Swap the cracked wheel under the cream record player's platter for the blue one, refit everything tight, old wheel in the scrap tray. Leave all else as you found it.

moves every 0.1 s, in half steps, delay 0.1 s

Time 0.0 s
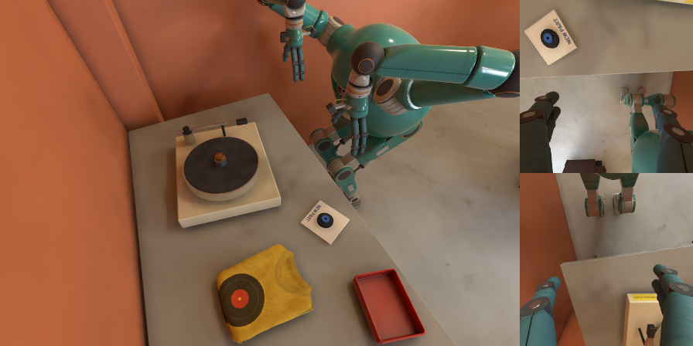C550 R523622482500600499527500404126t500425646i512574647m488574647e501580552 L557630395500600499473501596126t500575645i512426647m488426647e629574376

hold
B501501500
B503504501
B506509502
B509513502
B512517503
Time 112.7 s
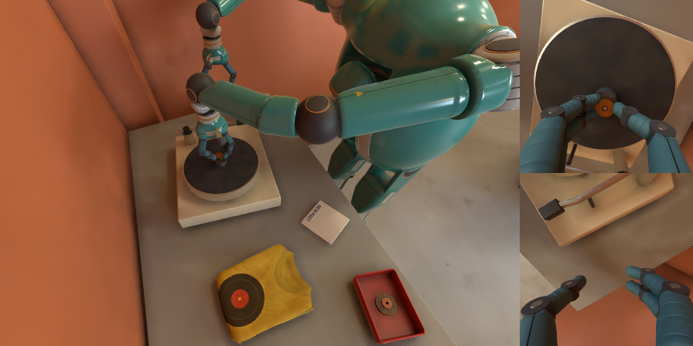C550 R455627466500600500401500517056t500463646i512536647m488535647e502559524 L458639387500600501407500463015t500517644i512484646m488484645e521575347

L501498502499616502500
L501498502499616502500
L502498501500616500500
L502498501498616499500
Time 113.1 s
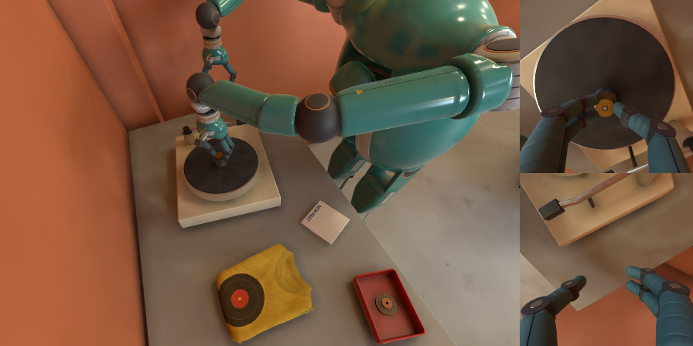C550 R455627466500600500401500517056t500463646i512536647m488535647e502559524 L458639387500600501411500546015t500517644i512484646m488484645e521575347

L502498501500616500500
L502498501500614500500
L502498499499614502500
L502498499499616502500t500472485m500521491
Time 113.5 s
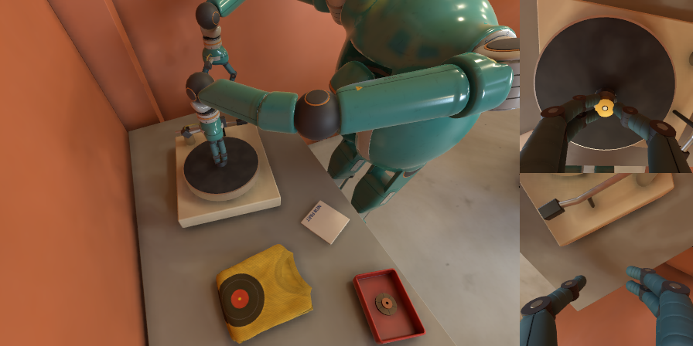C550 R455627466500600500401500517056t500463646i512536647m488535647e502559524 L459639388500600500488500599015t500517644i512484646m488484645e521573348

L502498499500616500500
L502498499500616500500
L501498498500616500500
L501498498500616500500
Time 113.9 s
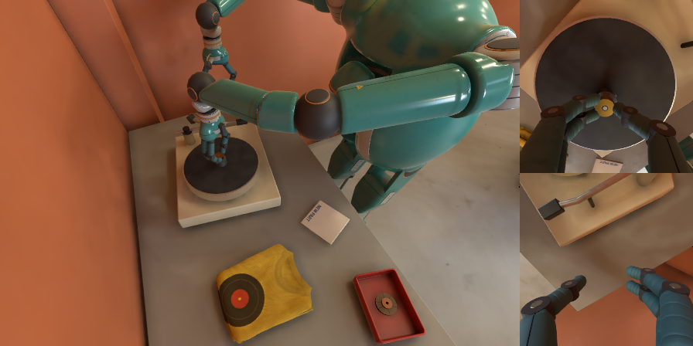C550 R455627466500600500401500517056t500463646i512536647m488535647e502559524 L459639388500600500568500573015t500517644i512484646m488484645e521572347

L501498498500614500500
L501498498500614500500
L501498498500616500500
L499498498500608500500
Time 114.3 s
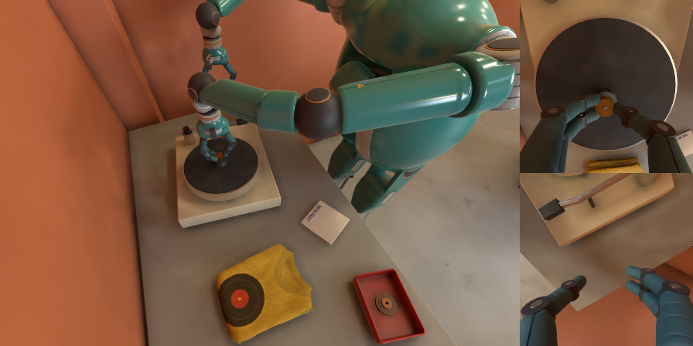C550 R455627466500600500401500517056t500463646i512536647m488535647e502559524 L459639387500600500600500508015t500517644i512484646m488484645e521572347

L499498498500568500500
L500498500500524500500
hold
hold
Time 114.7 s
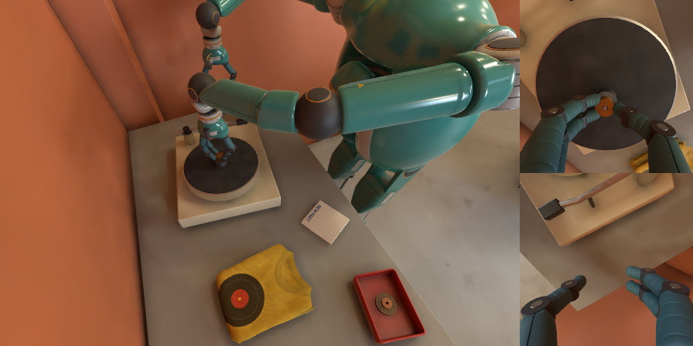C550 R455627466500600500401500517056t500463646i512536647m488535647e502559524 L459639387500600500594500467016t500517644i512484646m488484646e521571346

Lt500485494i500512496m500511496
Lt500499500i500501500m500501500
Lt500501500i500499500m500499500
L500500500t500502500i500498500m500497500
Lt500503499i500497499m500496499
hold
Li500498500m500498500
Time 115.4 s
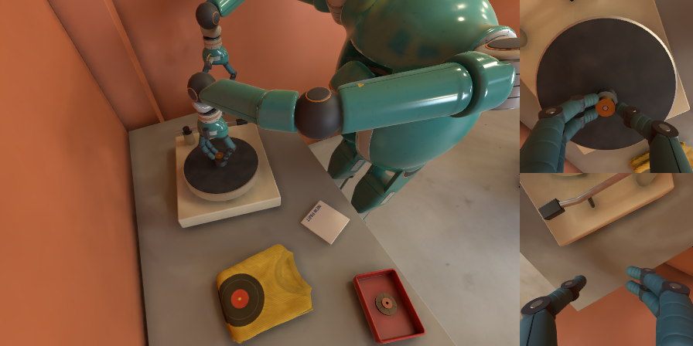C550 R455627466500600500401500517056t500463646i512536647m488535647e502559524 L459639387500600500595500467024t500522644i512480646m488480645e521571347

Lt500500499
L500500500500476500500t500502501i500496501m500497501
L500500500500430500500t500503501m500497501
L499500502500396500500t500504502m500496501e501508504
L499500502500386500500t500503501i500498500
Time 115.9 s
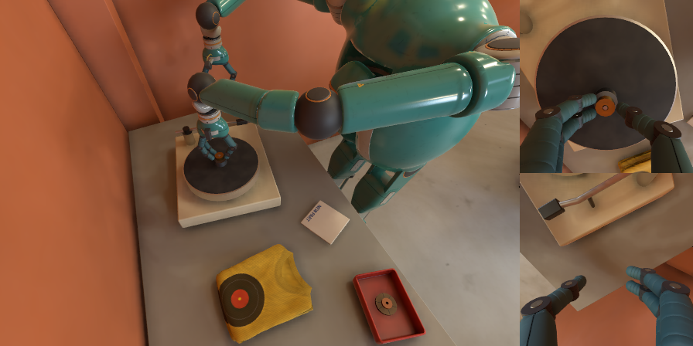C550 R455627466500600500401500517056t500463646i512536647m488535647e502559523 L459639387500600500600500490028t500523645i512477646m488478646e521571347

L499500502500384500500
L498498499500384500500i500499500
L498498499500384500500
L500500500500384500500
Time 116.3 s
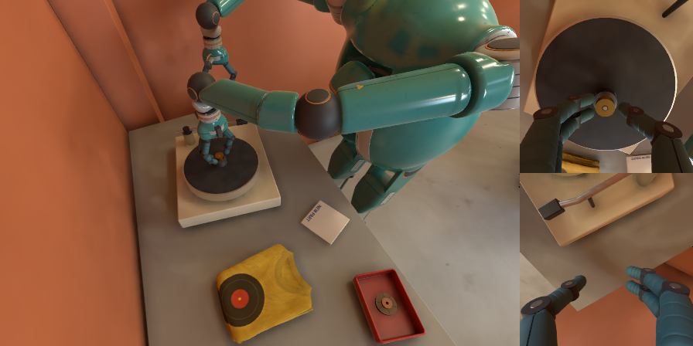C550 R455627466500600500401500517056t500463646i512536647m488535647e502559524 L459639387500600500572500569033t500526645i512476647m488475647e521573348

L499500502500386500500
L499500502500386500500
L498500499500386500500
L498500499502384501500
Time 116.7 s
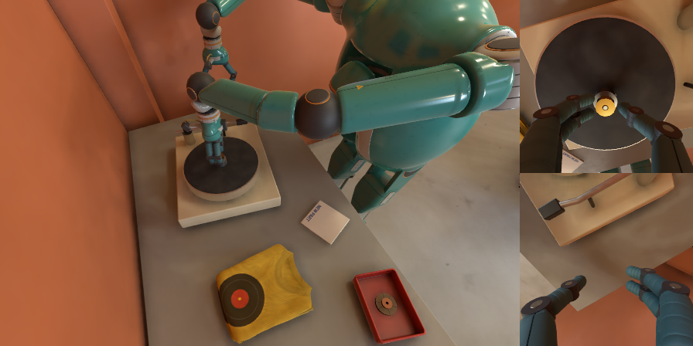C550 R455627466500600500401500517056t500463646i512536647m488535647e502559524 L459639388501600500495500600033t500526645i512476647m488475647e521573348

L498500499502384501500
L498500499500384500500e502510499
L501500498500384500500
L501500498500386500500
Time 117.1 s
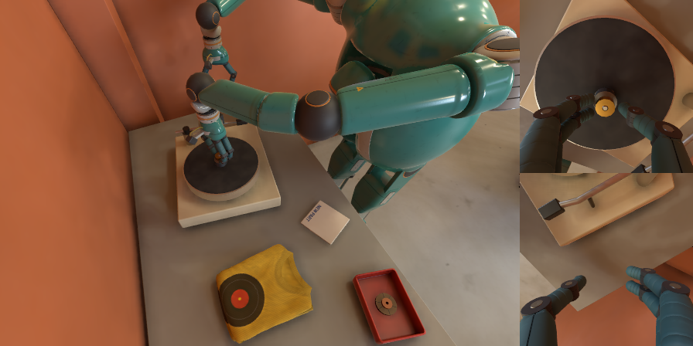C550 R455627466500600500401500517056t500463646i512536647m488535647e502559524 L458639387500600500421500561033t500526645i512476647m488475647e521574348

L499498498500384500500
L500500500501384498500
L502500501501386498500
L502500501500386500500
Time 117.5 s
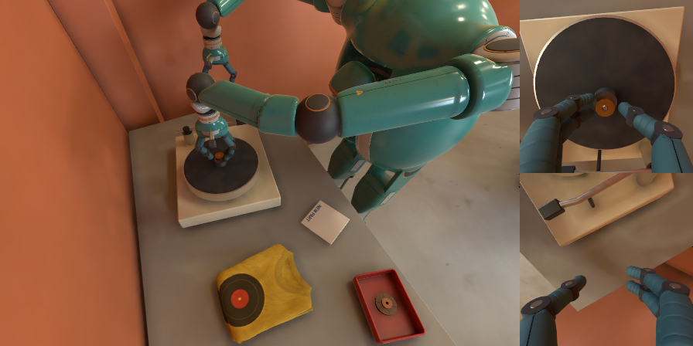C550 R455627466500600500401500517056t500463646i512536647m488535647e502559524 L458639387500600500405500469033t500526645i512476647m488475647e521575348

L501500498500384500500
L501500498500384500500
L500500500500384500500t500498500i500502500m500502500
L502500501500384500500t500493498i500505499m500505499e504512501
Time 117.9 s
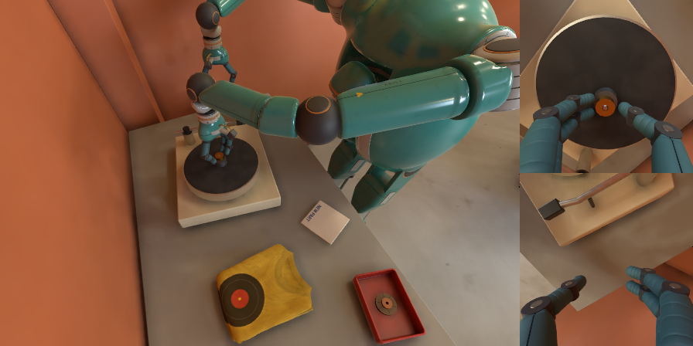C550 R455627466500600500401500517056t500463646i512536647m488535647e502559524 L458639387500600500452500412033t500526645i512476647m488475647e522576347

L502500501500384500500t500497499i500502499m500502499
L502500501500386500500t500501500i500499500m500499500
L500500500500410500500t500498501i500503501m500504501
L500500500500456500500m500503501
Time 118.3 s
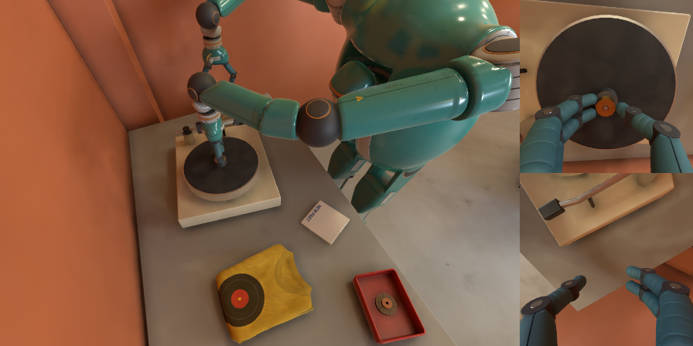C550 R455627466500600500401500517056t500463646i512536647m488535647e502559524 L459639387500600499543500410028t500523645i512478646m488477646e522578348

L500500500500488500500m500504500
Lt500496500i500505500m500505500
Lt500490496i500507497m500508497
Lt500479490i500516493m500516493
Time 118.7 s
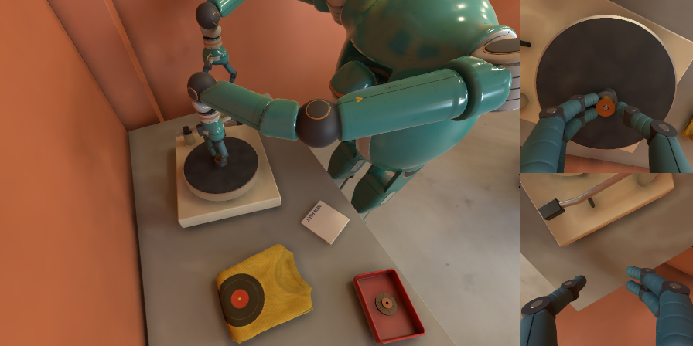C550 R455627466500600500401500517056t500463646i512536647m488535647e502559523 L459639387500600499553500415021t500520646i512482647m488482647e522578348

Lt500471485i500522490m500522490
Lt500473486i500520491m500520491
L500498500500526500500t500471485i500522490m500521491
L498498499500572500500i500523490m500522490
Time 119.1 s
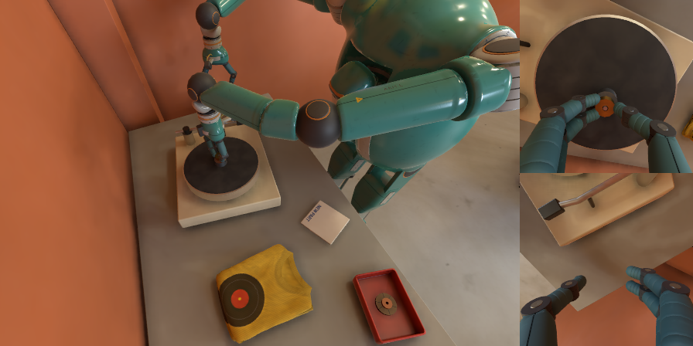C550 R455627466500600500401500517056t500463646i512536647m488535647e502559524 L459639387500600499551500414016t500517644i512484646m488484645e522578347

L498498501500604500500t500471484m500523490
L498498501500614500500
L498498501500616500500
L499498502500616500500
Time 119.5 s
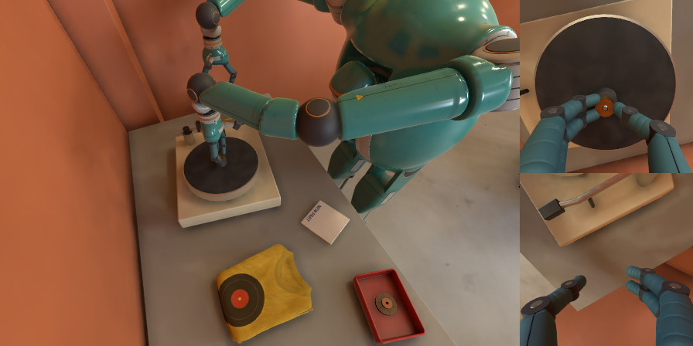C550 R455627466500600500401500517056t500463646i512536647m488535647e502559524 L459639387500600500489500401016t500517644i512484646m488484645e522577347

L499498502500616500500m500522490
L499498502500616500500t500472485
R500500500 L499498502500614500500
L499498502499616502500
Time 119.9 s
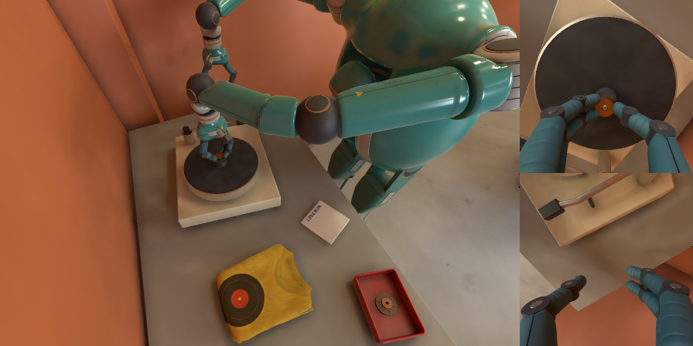C550 R455627466500600500401500517056t500463646i512536647m488535647e502559524 L458639387500600500412500453016t500517644i512484646m488484645e521575348

L501498502499616502500
L501498502500616500500
L501498502500616500500i500521491m500521491
L501498502500616500500
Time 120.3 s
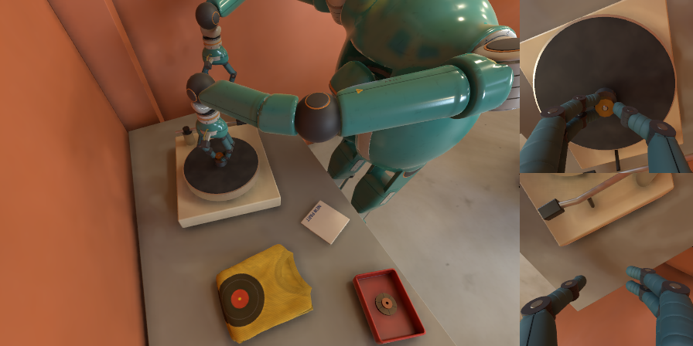C550 R455627466500600500401500517056t500463646i512536647m488535647e502559523 L458639387500600500404500526016t500517644i512484646m488484645e521574348

L502498501500616500500
L502498501499616502500
L502498501499616502500
L502498499500614500500t500473486
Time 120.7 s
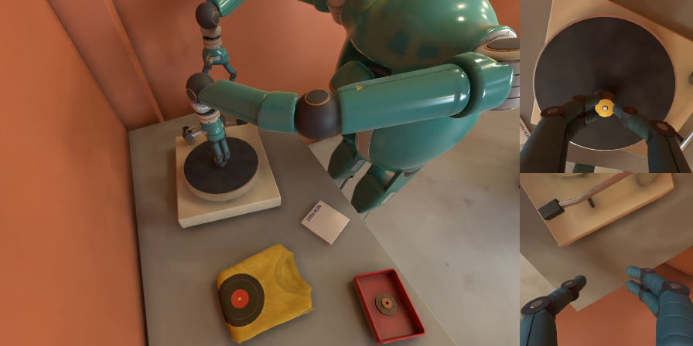C550 R455627466500600500401500517056t500463646i512536647m488535647e502559523 L458639388500600500467500594016t500517644i512484646m488484646e521573348

L502498499500616500500
L502500499500616500500e501504498
L502498499500616500500
L501498498500616500500
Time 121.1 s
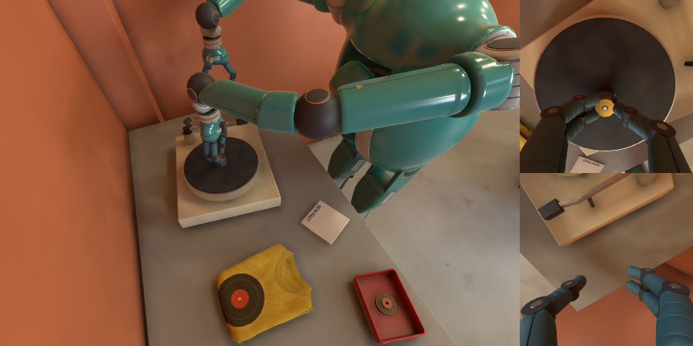C550 R455627466500600500401500517056t500463646i512536647m488535647e502559523 L459639388500600500550500587016t500517644i512484646m488484646e521573348

L501498498499616502500
L501498498499614502500
L501498498500614500500
L499498498500616500500
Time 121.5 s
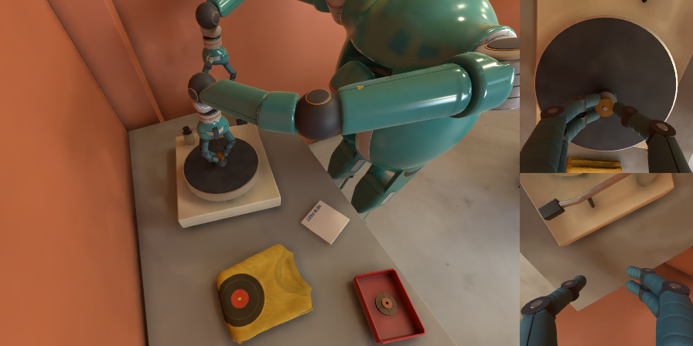C550 R455627466500600500401500517056t500463646i512536647m488535647e502559523 L459639387500600500596500529016t500517644i512484646m488484646e521572347

L499498498500590500500
L498498499500544500500
hold
hold
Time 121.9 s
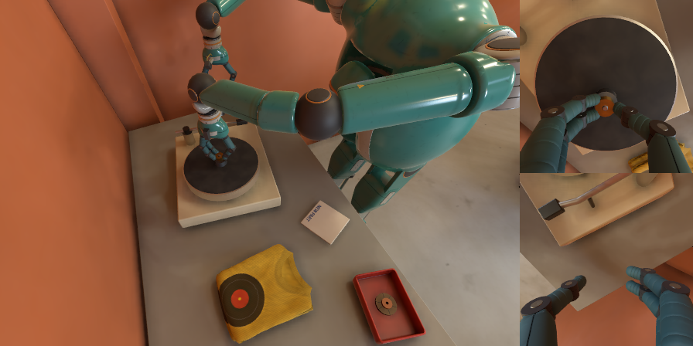C550 R455627466500600500401500517056t500463646i512536647m488535647e502559523 L459639387500600500594500467016t500517644i512484646m488484646e521572347

L500498500500500500500t500479491i500516494m500516494
Lt500493497i500506498m500506498
Lt500501500i500499500m500499500
Lt500502500i500498500m500498500
L500500500t500503500i500497500m500497500
Li500497500m500497500
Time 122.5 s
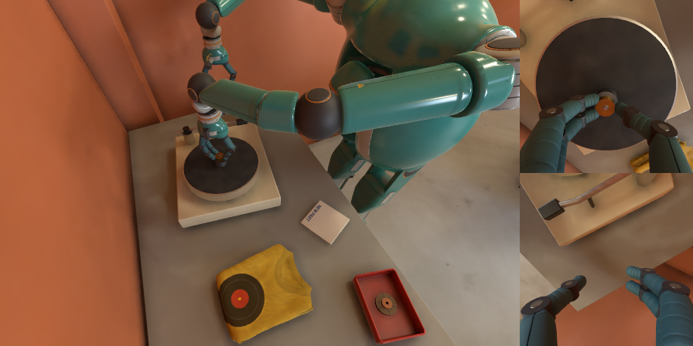C550 R455627466500600500401500517056t500463646i512536647m488535647e502559523 L459639387500600500594500467023t500521645i512480646m488481646e521572347

Lt500502500
Lt500501500
Lt500501500i500498500m500497500
Lt500502500i500498500
L500500500500492500500t500504500i500496500m500496500
L499500502500452500500
L499500502500408500500
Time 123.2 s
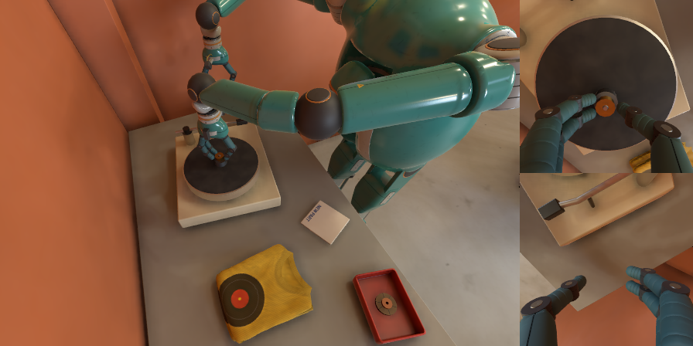C550 R455627466500600500401500517056t500463646i512536647m488535647e502559523 L459639387500600500596500473030t500524645i512477646m488477646e521572347

L499500502500388500500
L499500502500386500500
L498500501500386500500
L498500499500384500500e501508502
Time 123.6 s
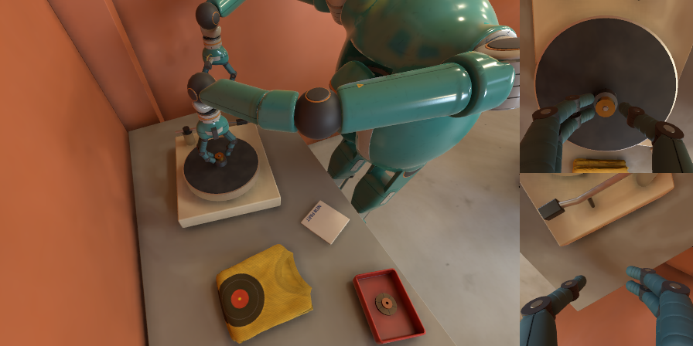C550 R455627466500600500401500517056t500463646i512536647m488535647e502559523 L459639388500600500585500552033t500526645i512475646m488476646e521572348

L500498500500384500500
L500500500500384500500
L498498501500384500500
L498500499502384501500
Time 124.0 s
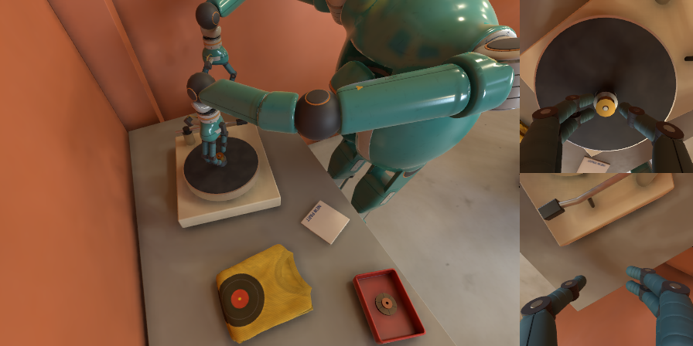C550 R455627466500600500401500517056t500463646i512536647m488535647e502559523 L458639387500600500516500599033t500526645i512475646m488476646e521573348

L498500499502384501500
L499500498500384500500
L500500500500386500500
L500500500500386500500
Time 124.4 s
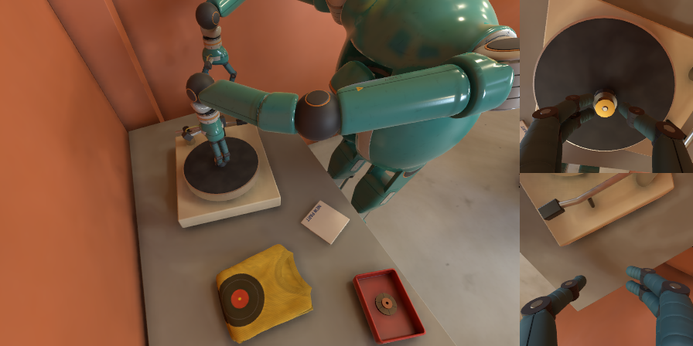C550 R455627466500600500401500517056t500463646i512536647m488535647e502559523 L458639387500600500435500576033t500526645i512475646m488476646e521574348

L501500498500384500500
L501500498501384498500
L501500498501384498500e502512499
L500500500500384500500t500499500i500502500m500501500
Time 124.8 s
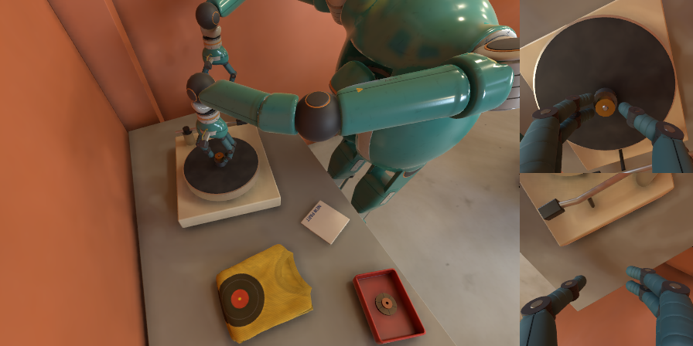C550 R455627466500600500401500517056t500463646i512536647m488535647e502559523 L458639387500600500400500500033t500526645i512475646m488476646e521575348

L502500499500384500500t500495499i500504499m500504499
L501498498500384500500t500499500i500501500m500501500
L502500501500384500500t500493499i500506499m500506499
L501500502500392500500t500499501i500502501m500501501
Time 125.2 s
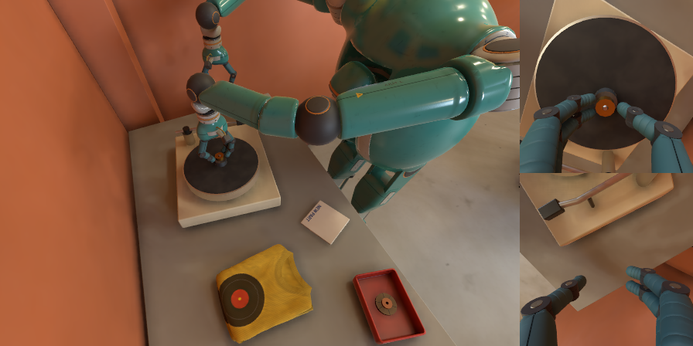C550 R455627466499600500401499517056t500463646i512536647m488535647e502559524 L458639387500600500427500431029t500523644i512477646m488478646e522576347

L500500500500432500500t500497501i500503501m500503501
Lt500498501i500503501m500503501
Lt500496500i500505500m500504500
Lt500495500i500506500m500505500
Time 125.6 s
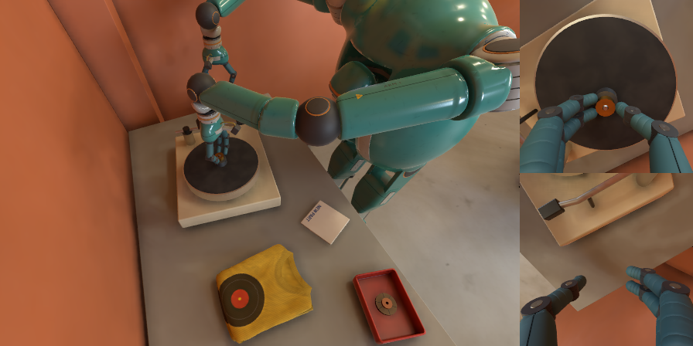C550 R455627466500600500401500517056t500463646i512536647m488535647e502559524 L459639387500600500471500404023t500521645i512480647m488480647e522577347

Lt500501500i500501500m500505500
Lt500491497i500508497m500507498
Lt500474487i500521490m500519491
Lt500460474i500532483m500530483
Lt500459471i500534481m500532481
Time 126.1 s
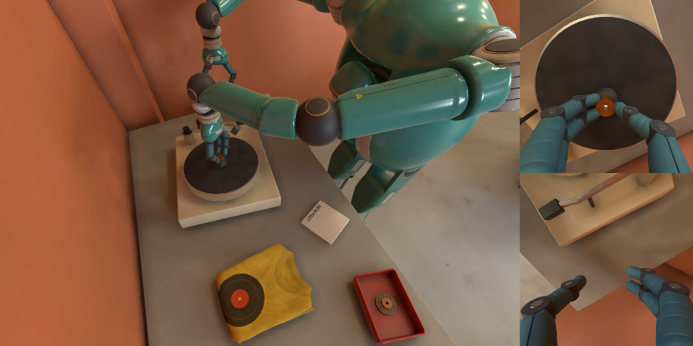C550 R455627466500600500401500517056t500463646i512536647m488535647e502559523 L459639387500600500470500405016t500517645i512484646m488485646e522577347

L500498500500506500500i500533482m500532482
L500498500500544500500t500461473
L499498502500586500500
L499498502499604502500
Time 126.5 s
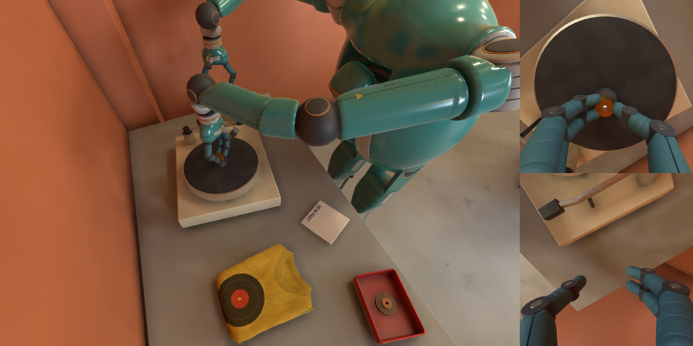C550 R455627466500600500401500517056t500463646i512536647m488535647e502559524 L458639387500600500442500419014t500516644i512485646m488485646e521576347

L499498502499608502500
L499498502500610500500
L499498502498610499500
L499498502499608502500
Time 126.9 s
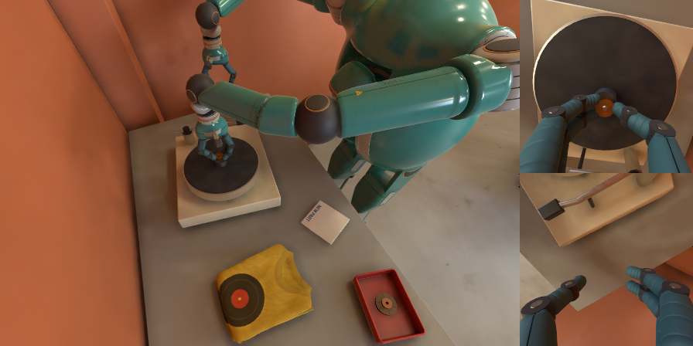C550 R455627466500600500401500517056t500463646i512536647m488535647e502559524 L458639387501600500401501486014t500516644i512485646m488485646e521575348

L500498500499608502500
L500498500499608502500
L500498500500608500500
L500498500500610500500
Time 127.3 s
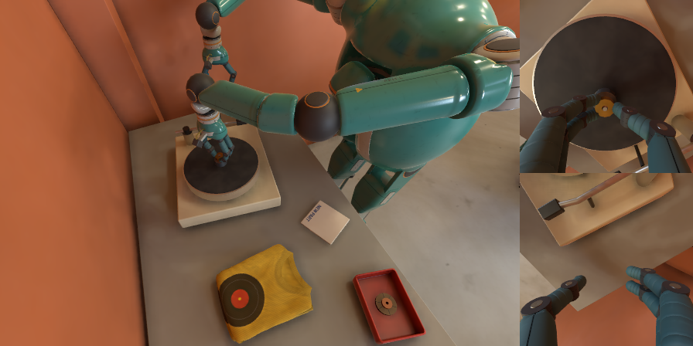C550 R455627466500600500401500517056t500463646i512536647m488535647e502559524 L458639387500600500416500554014t500516644i512485646m488485646e521574348

L500498500499610502500
L500498500499608502500
L500498500500608500500
L500498500500608500500
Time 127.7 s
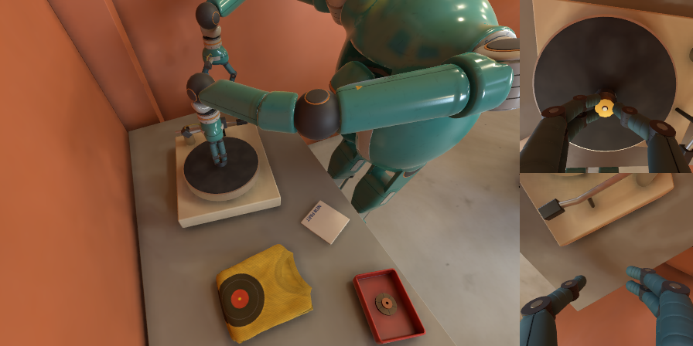C550 R455627466500600500401500517056t500463646i512536647m488535647e502559524 L459639388501600500491500600014t500516644i512485646m488485646e521573348

L500498500500610500500
L500498500502610501500
L500498500502602501500
L498498499502564501500
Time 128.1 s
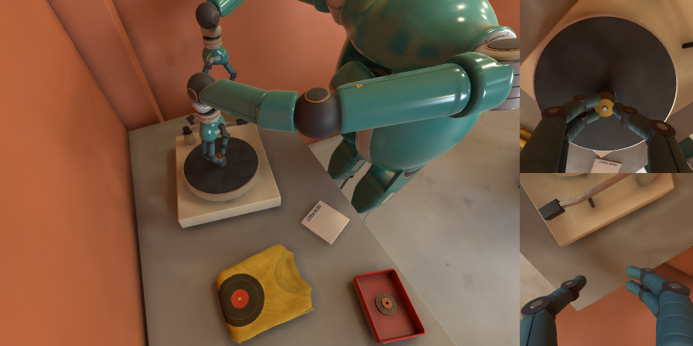C550 R455627466500600500401500517056t500463646i512536647m488535647e502559523 L459639388501600500564500577014t500516644i512485646m488485646e521572348

L498498499500526500500
hold
hold
L498498501502540501500
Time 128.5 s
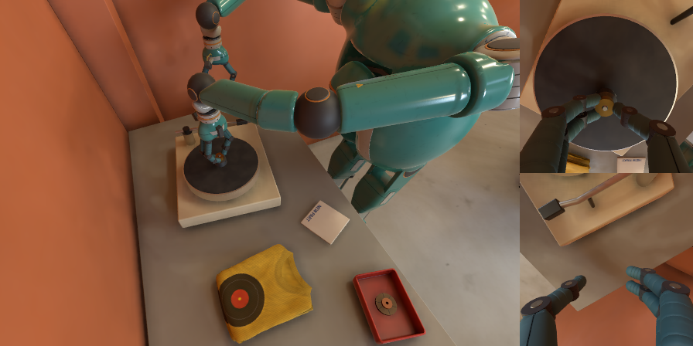C550 R455627466500600500401500517056t500463646i512536647m488535647e502559524 L459639387501600499572500569014t500516644i512485646m488485646e521572348

L498498499502572501500
L498498501500554500500
L498498501500522500500e501506502
hold
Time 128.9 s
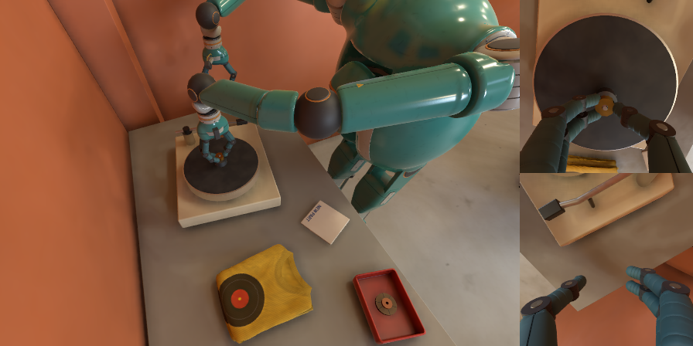C550 R455627466500600500401500517056t500463646i512536647m488535647e502559523 L459639387501600499591500542014t500517644i512484646m488486645e521573348

hold
L497498503501542502500
L498498501499576502500
L497498503500558500500
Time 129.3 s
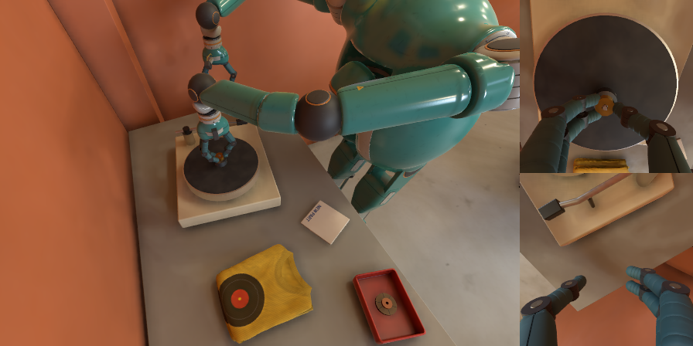C550 R455627466500600500401500517056t500463646i512536647m488535647e502559523 L459639387500600499599500517015t500517644i512483646m488487645e521573347

L496498505502524501500
Li500537481m500524486
hold
Lt500469482i500529486m500518490
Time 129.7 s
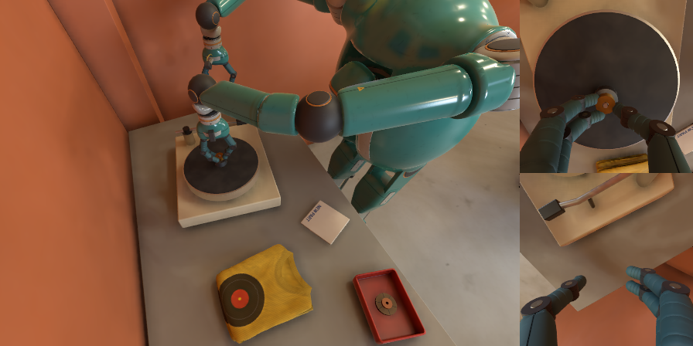C550 R455627465500600500401500517056t500463646i512536647m488535647e502559523 L459639386500600499600500507013t500516644i512482646m488491644e521573346

Lt500489495i500511496m500506497
Lt500501500i500499500m500499500
Lt500502500i500498500m500498500
Lt500502500i500497500m500497500
Lt500503500i500496500m500496500
Lt500510500i500491500m500484501
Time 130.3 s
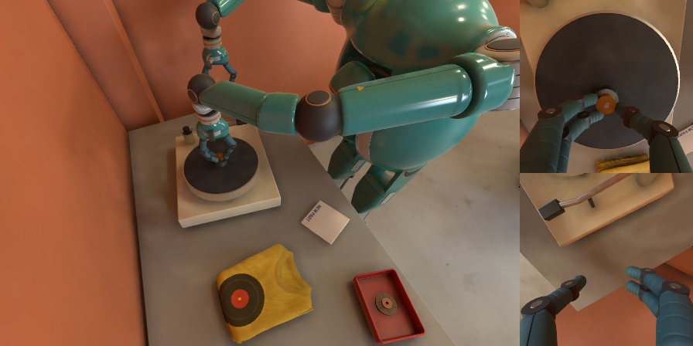C550 R455627466500600500401500517056t500463646i512536647m488535647e502559524 L459639386500600499600500507019t500520644i512480646m488488645e521573346

Lt500512501i500493500m500480501
Lt500509501m500480501
Lt500502501m500492501
L501496498m500500501
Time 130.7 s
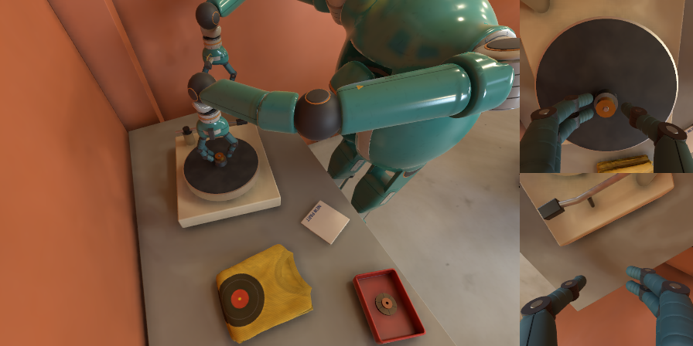C550 R455627466500600500401500517056t500463646i512536647m488535647e502559524 L459639388500600500600500506043t500531645i512473646m488469646e521573347

L500476500t500498500
L505456497m500503500
L531454479m500502500
L559464458
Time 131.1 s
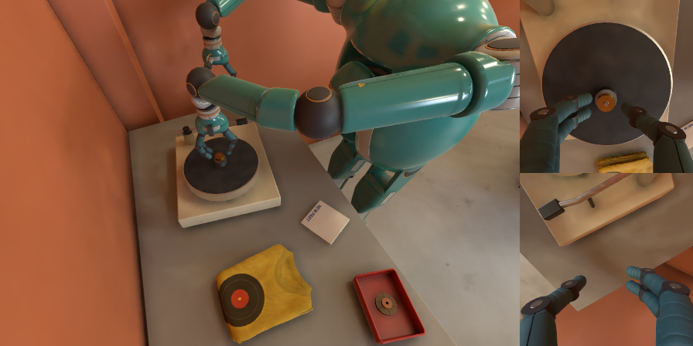C550 R455627466500600500401500517056t500463646i512536647m488535647e502559524 L460633387500600500600500507041t500529645i512472646m488471647e521569341

L583476440501500498500
L597484434
L602488433
L597492435
